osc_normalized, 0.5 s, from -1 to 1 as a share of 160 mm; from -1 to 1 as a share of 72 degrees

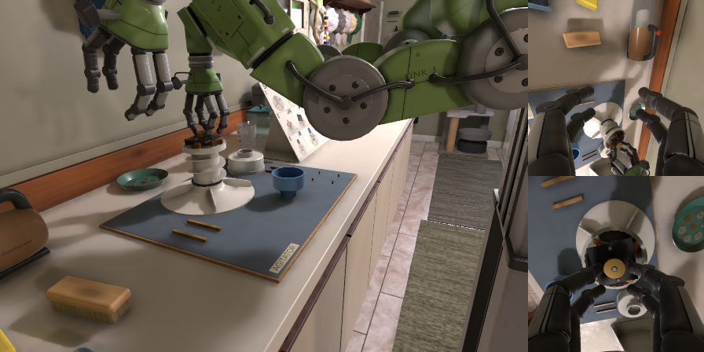R 584 -38 1101, 0 0 -100, 97 -23 0, 32, tips 18 -24 146, 18 24 146, -18 24 146, -18 -24 146. L 490 288 1232, 47 0 -88, 88 0 47, 62, tips 19 39 146, 18 -39 146, -18 -39 146, -18 39 147. Base. Camera 50 659 1299, 44 -82 -36, -89 -46 -3

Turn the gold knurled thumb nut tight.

[0.000, 0.000, 0.000, 0.000, 0.000, 0.000, 0.61, 0.000, 0.025, 0.000, 0.000, -0.047, -0.003, 0.000, -0.027, -0.001, 0.000, 0.020, 0.002, 0.000, 0.000, 0.000, 0.000, 0.000, 0.000, 0.02, 0.000, 0.000, 0.000, 0.000, 0.000, 0.000, 0.000, 0.000, 0.000, 0.000, 0.000, 0.000, 0.000, 0.000, 0.000]
